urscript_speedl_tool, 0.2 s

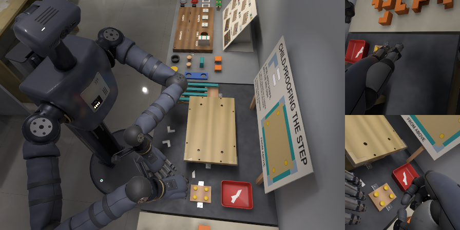R -47 833 202, 0 100 0, 95 0 32, 0, tips 17 36 106, 18 58 108, 6 44 74, -10 40 66, -22 39 59. L -146 901 319, -9 95 28, -64 -27 72, 30, tips 56 -104 75, 27 -143 97, 4 -154 102, -18 -145 97, -40 -122 85. Base. Camera 1035, -6 85 53, 100 7 0

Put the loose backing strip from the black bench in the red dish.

speedl(in_tool([0.000, 0.000, 0.000, 0.00, 0.00, 0.00]), a=5) # right
rq_move(254) # right
set_thumb([0.000, 0.000, 0.000]) # right
set_index([0.000, 0.000, 0.000]) # right
set_middle([0.000, 0.000, 0.000]) # right
set_ring([0.000, 0.000, 0.000]) # right
set_little([0.000, 0.000, 0.000]) # right
speedl(in_tool([0.005, -0.069, 0.111, -0.25, 0.18, -1.50]), a=5) # left
rq_move(176) # left
set_thumb([0.000, 0.000, 0.000]) # left
set_index([0.000, 0.000, 0.000]) # left
set_middle([0.000, 0.000, 0.000]) # left
set_ring([0.000, 0.000, 0.000]) # left
set_little([0.000, 0.000, 0.000]) # left
set_base([0.000, 0.000, 0.00])
